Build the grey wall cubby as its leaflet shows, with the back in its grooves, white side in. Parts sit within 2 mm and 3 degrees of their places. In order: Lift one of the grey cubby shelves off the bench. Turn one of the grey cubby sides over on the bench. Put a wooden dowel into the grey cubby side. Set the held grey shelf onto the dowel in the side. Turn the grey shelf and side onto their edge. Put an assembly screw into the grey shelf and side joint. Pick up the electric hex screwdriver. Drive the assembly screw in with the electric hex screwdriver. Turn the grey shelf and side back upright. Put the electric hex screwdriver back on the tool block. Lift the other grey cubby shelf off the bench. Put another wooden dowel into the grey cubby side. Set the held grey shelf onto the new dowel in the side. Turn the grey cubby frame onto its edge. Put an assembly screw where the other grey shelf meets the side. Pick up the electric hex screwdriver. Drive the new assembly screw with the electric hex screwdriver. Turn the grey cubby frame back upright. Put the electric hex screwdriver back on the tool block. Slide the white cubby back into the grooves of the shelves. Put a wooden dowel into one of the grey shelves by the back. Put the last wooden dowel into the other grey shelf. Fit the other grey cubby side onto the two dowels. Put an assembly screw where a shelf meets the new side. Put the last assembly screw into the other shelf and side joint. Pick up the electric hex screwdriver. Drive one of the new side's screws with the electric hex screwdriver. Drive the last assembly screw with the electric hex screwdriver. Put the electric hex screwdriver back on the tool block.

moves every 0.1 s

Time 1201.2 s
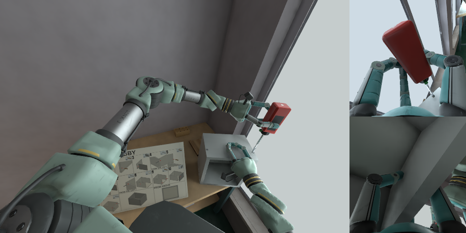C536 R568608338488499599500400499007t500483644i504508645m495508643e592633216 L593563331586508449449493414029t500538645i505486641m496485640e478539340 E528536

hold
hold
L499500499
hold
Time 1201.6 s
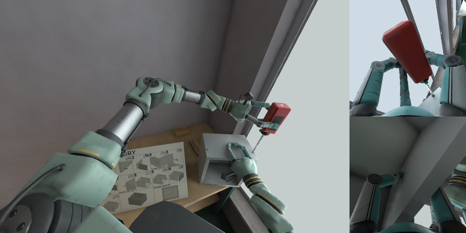C536 R568608338488499599500400499007t500483644i504508645m495508643e592633216 L593563331586508449450493414029t500538645i505486641m496485640e478540340 E528536

hold
hold
hold
hold
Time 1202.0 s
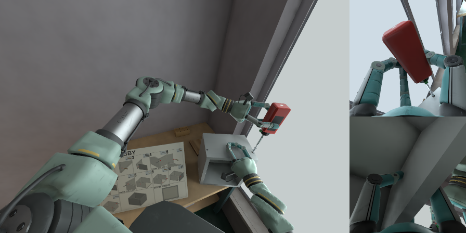C536 R568608338488499599500400499007t500483644i504508645m495508643e592633216 L593564331586508449450493414029t500538645i505486641m496485640e478540340 E528536

hold
hold
hold
hold
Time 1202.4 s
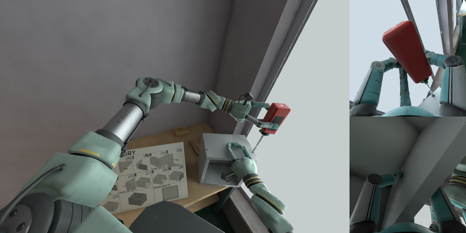C536 R568608338488499599500400499007t500483644i504508645m495508643e592633216 L593564331586508449450493414029t500538645i505486641m496485640e478540340 E528536

hold
hold
hold
L500499499
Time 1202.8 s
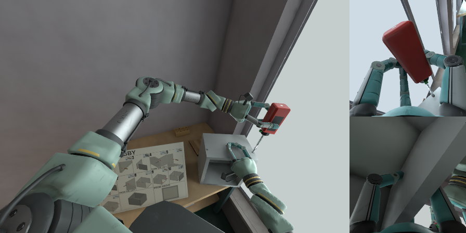C536 R568608338488499599500400499007t500483644i504508645m495508643e592633215 L593564331586508449450493414029t500538645i505486641m496485640e478540340 E528536

L500500498
hold
L500501498
hold
L499502499
